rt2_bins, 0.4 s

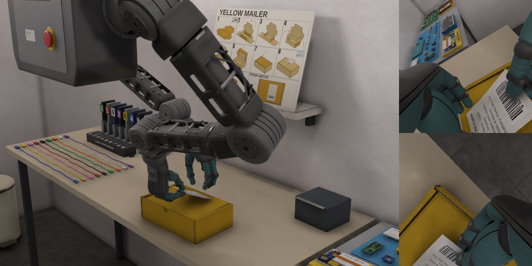R 271 -13 881, 83 16 -54, -53 -9 -84, 0, tips 15 40 124, 23 50 125, 8 49 125, -10 43 56. L 351 -3 880, 0 0 -100, -18 98 0, 36, tips 15 -21 125, 24 -72 125, 7 -72 125, -10 -40 66. Base. Camera -525 -1048 1440, 62 73 -29, 76 -65 -1

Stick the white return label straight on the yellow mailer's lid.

0 123 128 118 124 157 128 254 127 127 128 128 128 128 128 128 127 128 128 128 128 128 116 128 128 128 159 128 128 128 128 128 128 128 128 128 128 128 128 128 128 128
